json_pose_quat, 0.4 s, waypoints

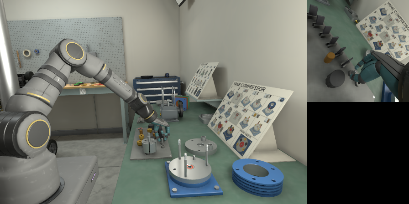R 421 371 34, 0 0 -100, 98 21 0, 9, tips 13 24 105, 13 54 105, 5 37 62. Base. Camera 359 -405 368, 4 98 -20, 100 -4 -4
{"arm": {"position": [0.421, 0.371, 0.034], "rotation": [0.000, 0.628, 0.778, 0.001], "gripper": 0.009, "thumb": [0.013, 0.024, 0.105], "index": [0.013, 0.054, 0.105], "middle": [0.005, 0.037, 0.062]}, "base": [0.000, 0.000, 0.000]}

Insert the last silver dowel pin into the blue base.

{"arm": {"position": [0.421, 0.370, 0.034], "rotation": [-0.001, 0.626, 0.780, -0.002], "gripper": 0.000, "thumb": [0.013, 0.032, 0.105], "index": [0.014, 0.048, 0.106], "middle": [0.005, 0.037, 0.061]}, "base": [0.000, -0.001, 0.000]}
